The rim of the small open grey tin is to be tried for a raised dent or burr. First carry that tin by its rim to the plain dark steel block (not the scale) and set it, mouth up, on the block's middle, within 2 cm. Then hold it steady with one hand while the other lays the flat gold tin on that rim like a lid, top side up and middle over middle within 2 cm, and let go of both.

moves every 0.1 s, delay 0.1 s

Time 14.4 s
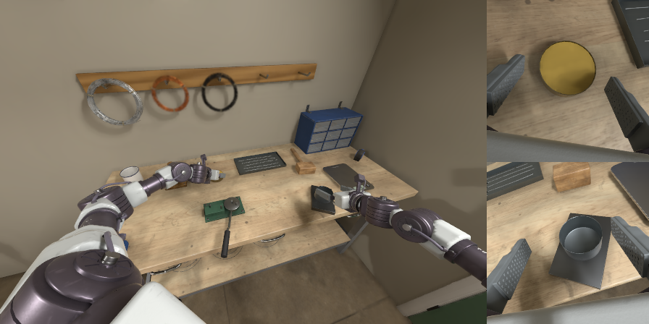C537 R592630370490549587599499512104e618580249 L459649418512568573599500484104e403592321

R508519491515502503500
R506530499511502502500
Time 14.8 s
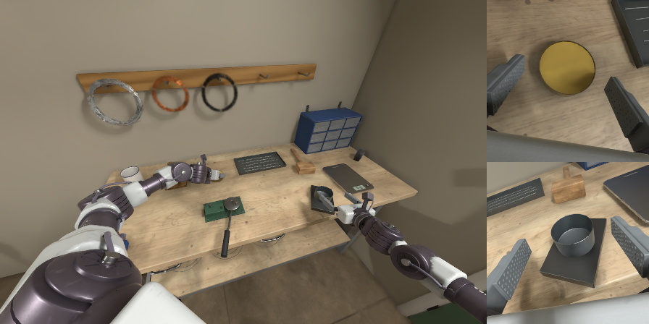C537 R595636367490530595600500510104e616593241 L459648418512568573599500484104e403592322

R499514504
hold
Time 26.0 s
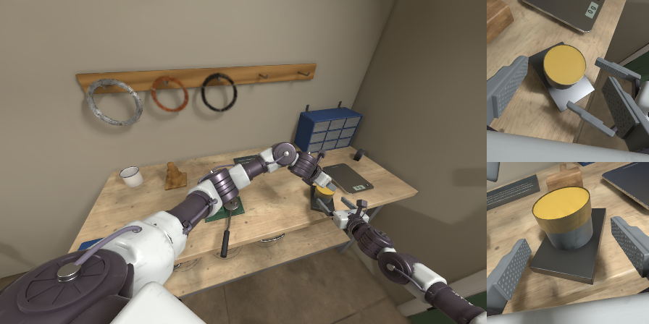C537 R595642366492528596600500509104e612598242 L583620375565567536549500413096e478589337

R500492481 L494492497
hold
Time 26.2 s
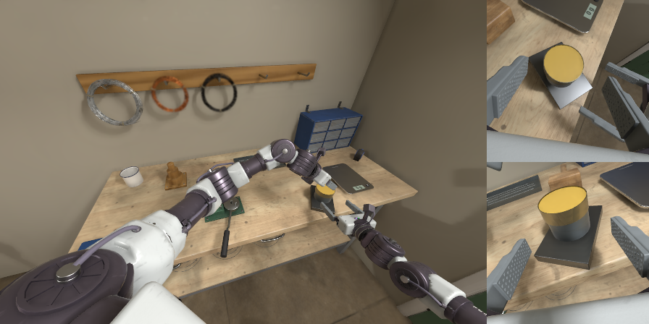C537 R596640359492528596600500509104e617595234 L582617374565567536549500413096e477588338

hold
hold
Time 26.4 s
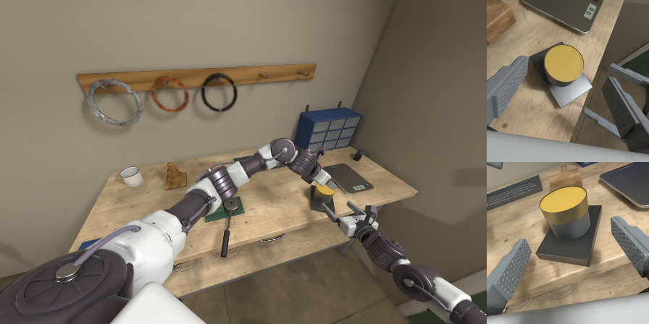C537 R596640359491528596600500509104e617595234 L582617374565568536549500413096e477588337

R499499499 L499499499
hold
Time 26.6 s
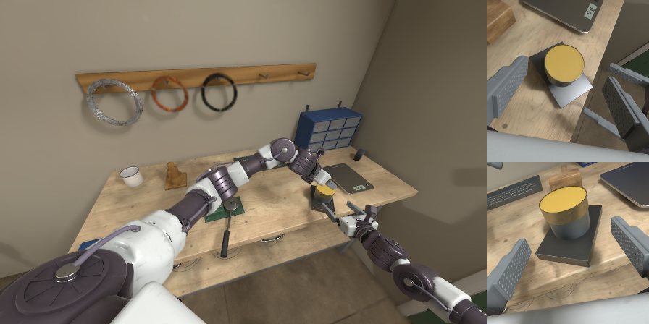C537 R596640359491528596600500509104e617595234 L582617374565568536549500413096e477587337

hold
R498499499
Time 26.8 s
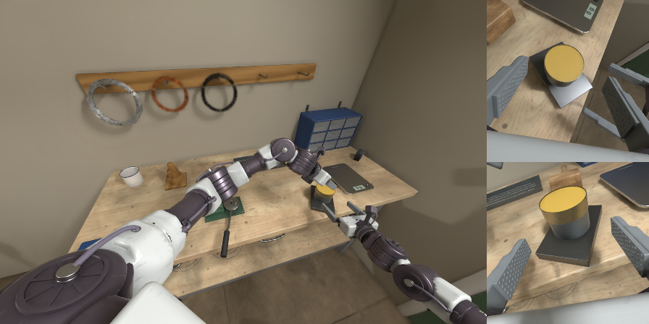C537 R596640359491528596600500509104e617595234 L582617374565568536549500413096e477587337

hold
hold
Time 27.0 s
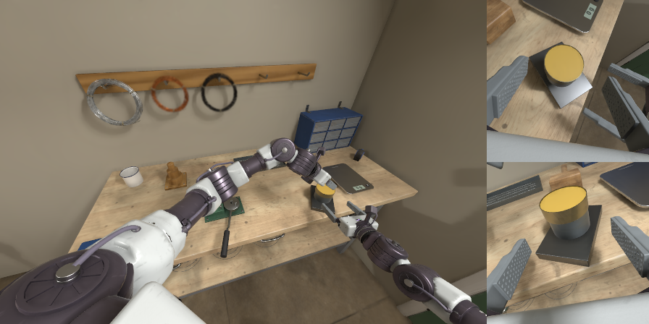C537 R595640359491528596600500509104e617595234 L582617374565568536549500413096e477587337

hold
hold
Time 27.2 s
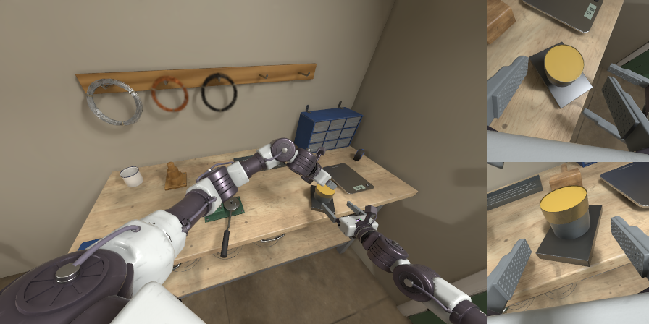C537 R595640359491528596600500509104e617595234 L582617374565568536549500413096e477587337

hold
hold
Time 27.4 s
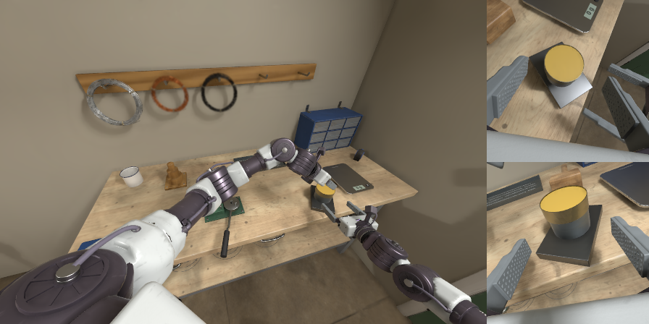C537 R595640359491528596600500509104e617595234 L582617374565568536549500413096e477587337

done
